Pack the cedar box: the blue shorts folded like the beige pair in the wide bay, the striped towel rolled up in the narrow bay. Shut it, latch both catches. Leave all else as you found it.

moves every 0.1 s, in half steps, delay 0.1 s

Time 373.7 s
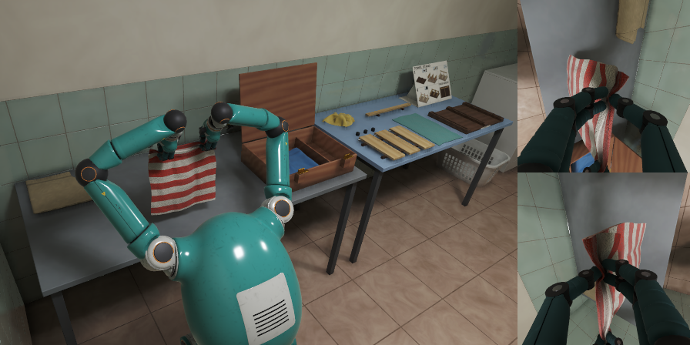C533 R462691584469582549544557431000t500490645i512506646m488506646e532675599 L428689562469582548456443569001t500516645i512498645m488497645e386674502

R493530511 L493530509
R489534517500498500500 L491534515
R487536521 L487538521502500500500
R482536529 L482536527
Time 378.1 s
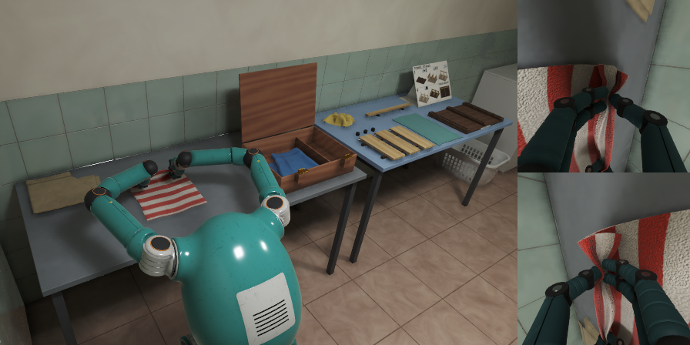C533 R416773655461571559539571441000t500489645i512506646m488506646e513724619 L382771633462571559462429559001t500516645i512499645m488497645e375722529

hold
hold
R498502502 L500502502502500502500
R498504506502500502500 L498504504
R497506508504500502500 L497508508502500502500
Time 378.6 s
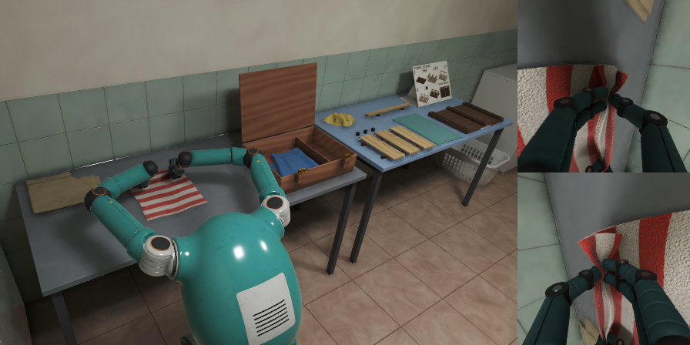C533 R416774656461570559538571441000t500489645i512506646m488506646e513724619 L381772633461570560462428559001t500516645i512499645m488497645e375723529

R495508510504502502500 L495508510504500502500
R495508510504502502500 L495510508504500502500
R495506508504500502500 L494508506504500502500
R496504506504500504500 L496506504504500502500
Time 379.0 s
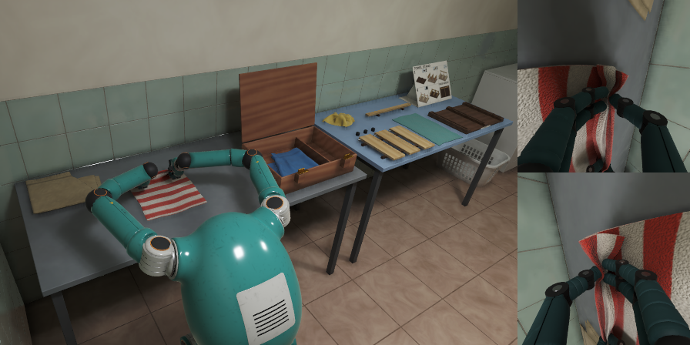C533 R415775658461568562537573443000t500489645i512506646m488506646e512726619 L380774635460568562463427557001t500516645i512499645m488498645e376725530

R498504504 L498504502504500502500
R500504500504500502500 L498504502504500502500
R500504500504500502500 L498504500504500504500
R500504500504500502500
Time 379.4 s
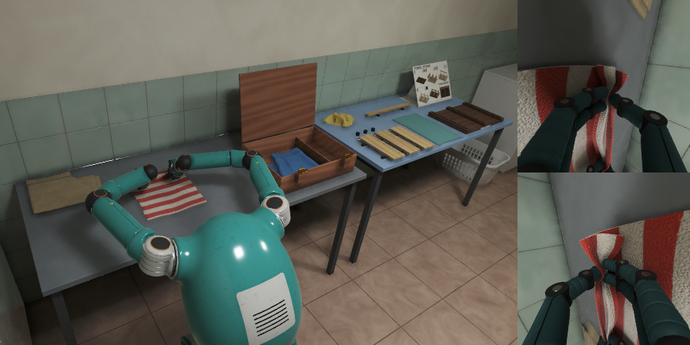C533 R415776658460566564536575445000t500489645i512506646m488506646e512727619 L380775636459565564465424555001t500516645i512499645m488498645e375726530

R500504500504500504500 L500502500504498502500
L502504500504498502500
R502502500502500502500 L502504498504500502500
R500502498504500502500 L500502498504500504500
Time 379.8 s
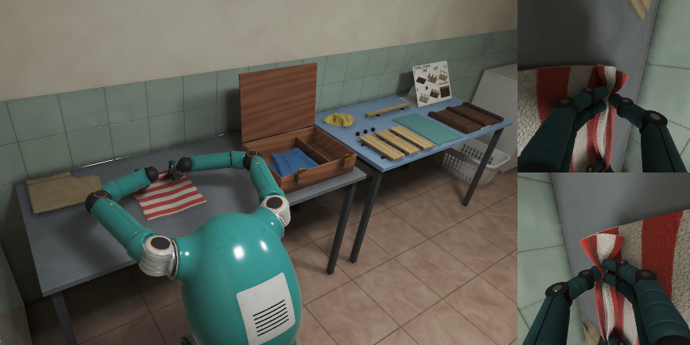C533 R415777658458564565534577446000t500489645i512506646m488506646e513727620 L380775636458563565465422553001t500516645i512499645m488498645e375727530

R500504498504500502500 L500502498504500504500
R502502498504500504500 L502504500
R502502500504500504500 L502502498504500502500
R502502498504500502500 L502502498504500502500
